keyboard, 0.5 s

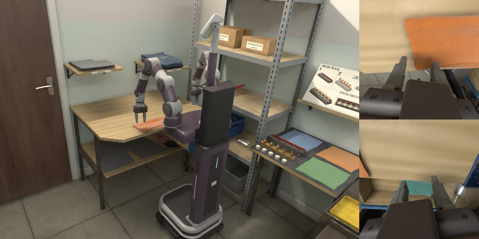R 189 830 2095, 3 100 -6, 60 2 80, 48. L -243 869 1760, 3 100 -4, 91 -1 40, 49. Base. Camera 1744, 3 43 90, 100 -6 0

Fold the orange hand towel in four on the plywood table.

R> d16 r2 w24 i1 e14 l1 L> a6 f5 w9 q14 j1
